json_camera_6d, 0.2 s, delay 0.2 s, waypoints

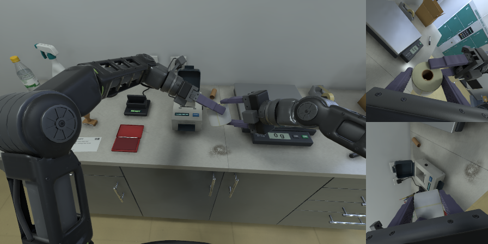R 148 -34 621, -50 -6 86, 29 93 23, 62. L 109 -46 621, 87 43 24, 16 20 -97, 74. Camera 646, 0 -69 -73
{"right": {"position": [0.148, -0.034, 0.621], "rotation": [0.813, -0.370, 0.450, 0.293, 0.927, 0.234], "gripper": 0.062}, "left": {"position": [0.109, -0.046, 0.621], "rotation": [0.466, -0.879, -0.103, 0.164, 0.200, -0.966], "gripper": 0.074}}

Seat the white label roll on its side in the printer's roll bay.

{"right": {"position": [0.148, -0.034, 0.620], "rotation": [0.813, -0.366, 0.453, 0.290, 0.929, 0.232], "gripper": 0.052}, "left": {"position": [0.107, -0.046, 0.621], "rotation": [0.462, -0.881, -0.104, 0.161, 0.199, -0.967], "gripper": 0.085}}
